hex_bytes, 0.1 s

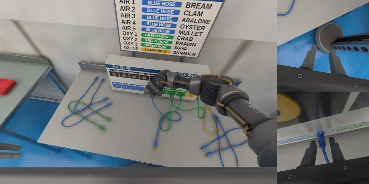R 100 724 509, 6 89 46, 99 2 -16, 30. L -491 554 99, 54 84 9, 59 -30 -75, 30. Base. Head 0 54. Camera 791, 0 81 58, 100 0 0

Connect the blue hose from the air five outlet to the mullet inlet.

7F37F97678377FE799B97800800800800800800B99800800800800800
